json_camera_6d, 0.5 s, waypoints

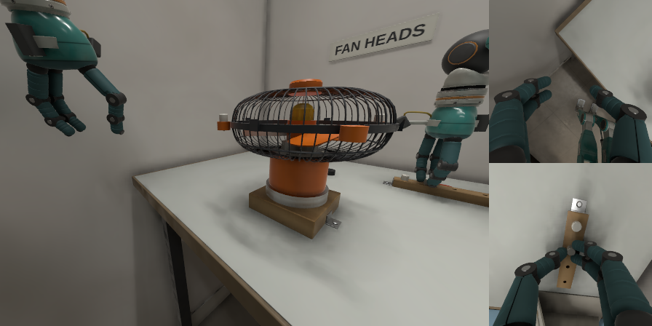R 410 32 358, 0 96 28, 52 -25 82, 5, tips 0 -13 146, 12 10 147, -12 7 147. L -266 -67 288, -3 85 53, 100 2 2, 58, tips 0 38 146, 12 -37 147, -12 -37 146. Base. Head 15 16. Camera 164, 0 -96 -27
{"right": {"position": [0.410, 0.032, 0.358], "rotation": [-0.854, -0.144, 0.500, 0.521, -0.245, 0.818], "gripper": 0.005, "thumb": [0.000, -0.013, 0.146], "index": [0.012, 0.010, 0.147], "middle": [-0.012, 0.007, 0.147]}, "left": {"position": [-0.266, -0.067, 0.288], "rotation": [-0.008, -0.527, 0.850, 1.000, 0.018, 0.020], "gripper": 0.058, "thumb": [0.000, 0.038, 0.146], "index": [0.012, -0.037, 0.147], "middle": [-0.012, -0.037, 0.146]}, "base": [0.000, 0.000, 0.000], "head": [0.262, 0.278]}

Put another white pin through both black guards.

{"right": {"position": [0.398, -0.036, 0.340], "rotation": [-0.845, -0.160, 0.510, 0.535, -0.262, 0.803], "gripper": 0.000, "thumb": [0.000, -0.004, 0.143], "index": [0.012, 0.003, 0.144], "middle": [-0.012, 0.004, 0.145]}, "left": {"position": [-0.266, -0.067, 0.288], "rotation": [-0.009, -0.527, 0.850, 1.000, 0.019, 0.022], "gripper": 0.059, "thumb": [0.000, 0.038, 0.146], "index": [0.012, -0.037, 0.147], "middle": [-0.012, -0.037, 0.146]}, "base": [0.000, 0.000, 0.000], "head": [0.262, 0.278]}
